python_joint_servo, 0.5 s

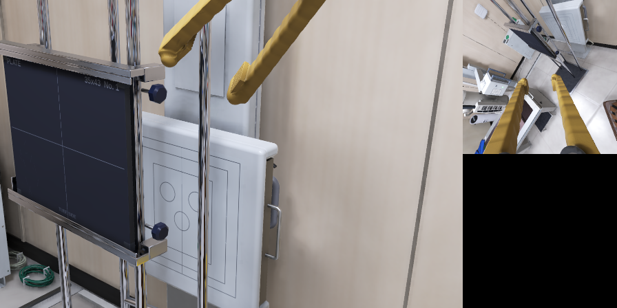R joints -72 -22 109 -34 57 -89, 318 444 1466, 62 41 -67, 3 -86 -51, 70. Camera -338 512 1584, 94 -14 -33, -14 -99 3
arm.servo_j([-1.260, -0.386, 1.905, -0.588, 0.993, -1.556])
arm.gripper.move(0.070)

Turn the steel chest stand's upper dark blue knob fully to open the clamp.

arm.servo_j([-1.055, -0.395, 1.998, -0.565, 0.716, -1.305])
